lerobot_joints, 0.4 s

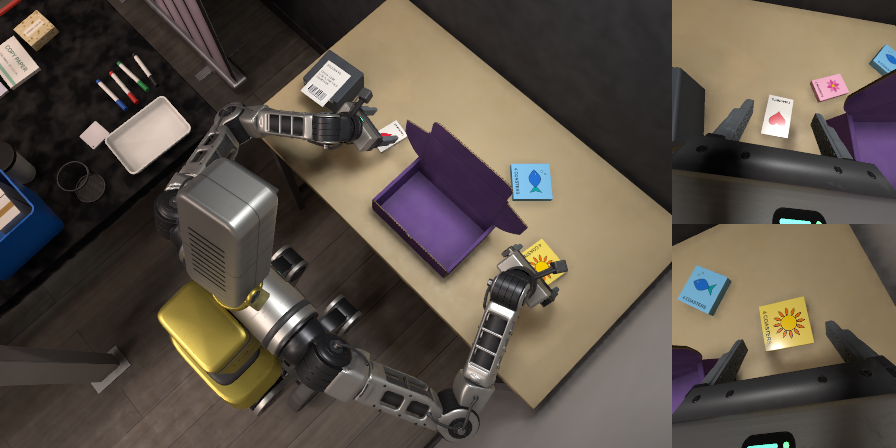R joints 40 63 -17 106 -127 88 32, 517 -419 89, 60 -13 -79, -20 -98 0, 110. L joints 66 27 -53 109 -141 91 47, 546 73 103, 68 -17 -71, -24 -97 0, 81. Torso joints 241. Base. Camera 95 -302 1264, 16 23 -96, 69 -72 -6
{"right_j1.pos": 39.7, "right_j2.pos": 62.8, "right_j3.pos": -17.2, "right_j4.pos": 105.9, "right_j5.pos": -126.8, "right_j6.pos": 87.8, "right_j7.pos": 31.5, "right_grip.pos": 100, "left_j1.pos": 65.9, "left_j2.pos": 26.7, "left_j3.pos": -53.4, "left_j4.pos": 108.6, "left_j5.pos": -140.8, "left_j6.pos": 90.9, "left_j7.pos": 47.0, "left_grip.pos": 74, "t1.pos": 241.1, "forward.pos": 0.0, "left.pos": 0.0, "turn_left.pos": 0.0}

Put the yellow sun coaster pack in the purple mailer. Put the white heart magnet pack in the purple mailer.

{"right_j1.pos": 41.1, "right_j2.pos": 59.0, "right_j3.pos": -20.2, "right_j4.pos": 99.8, "right_j5.pos": -130.3, "right_j6.pos": 84.3, "right_j7.pos": 28.8, "right_grip.pos": 100, "left_j1.pos": 64.6, "left_j2.pos": 25.2, "left_j3.pos": -55.1, "left_j4.pos": 103.1, "left_j5.pos": -141.0, "left_j6.pos": 88.2, "left_j7.pos": 45.0, "left_grip.pos": 74, "t1.pos": 241.1, "forward.pos": 0.0, "left.pos": 0.0, "turn_left.pos": 0.0}
